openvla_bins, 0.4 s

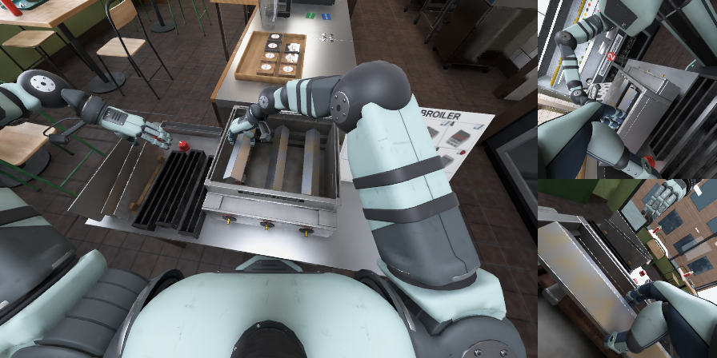R -92 -126 628, -2 48 87, -99 -15 7, 51, tips 12 5 105, 19 69 106, 4 69 105, -8 37 47. L -334 -98 506, 11 35 93, -98 -9 15, 81, tips 13 10 103, 18 -89 104, 3 -89 105, -11 -90 102. Base. Head 0 60. Camera 1388, 0 -49 -87

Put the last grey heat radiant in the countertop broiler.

128 144 155 129 128 129 116 128 128 128 128 128 128 128 128 128 128 128 128 128 128 128 128 128 128 255 128 128 128 128 128 128 128 128 128 128 128 128 128 128 128 128 128
